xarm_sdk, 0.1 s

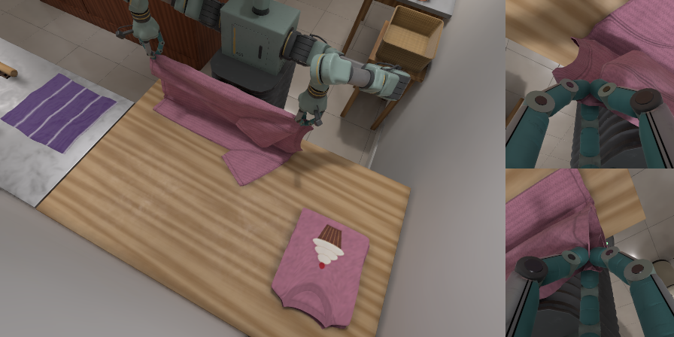R 339 -299 252, -1 0 -100, -87 -49 0, 3, tips 0 -10 147, 6 3 148, -10 5 147. L 344 343 254, -1 0 -100, 86 -50 0, 2, tips 0 8 147, 6 -4 147, -10 -6 147. Base. Camera 963 391 1003, -43 -15 -89, -45 89 7
right.set_servo_cartesian([339.2, -299.0, 252.4, 179.8, 0.3, -60.4])
right.set_gripper_position(16)
right.move_thumb(0.0, -9.7, 146.9)
right.move_index(6.5, 3.4, 148.0)
right.move_middle(-9.5, 5.3, 147.0)
left.set_servo_cartesian([343.7, 342.7, 253.5, -179.8, 0.4, 59.9])
left.set_gripper_position(10)
left.move_thumb(0.0, 8.4, 146.7)
left.move_index(5.6, -3.6, 147.2)
left.move_middle(-10.0, -5.6, 146.7)
base.move(0.0, 0.0, 0.0)

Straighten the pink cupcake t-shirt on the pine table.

right.set_servo_cartesian([351.4, -299.3, 239.5, 178.4, 0.9, -60.4])
right.set_gripper_position(174)
right.move_thumb(0.0, 15.2, 131.2)
right.move_index(-26.0, -14.7, 120.3)
right.move_middle(19.9, -11.7, 123.3)
left.set_servo_cartesian([356.2, 342.9, 240.6, -178.4, 1.0, 59.9])
left.set_gripper_position(157)
left.move_thumb(0.0, -15.3, 131.2)
left.move_index(-23.7, 13.0, 122.0)
left.move_middle(18.3, 10.9, 123.9)
base.move(-0.2, 0.0, 0.0)
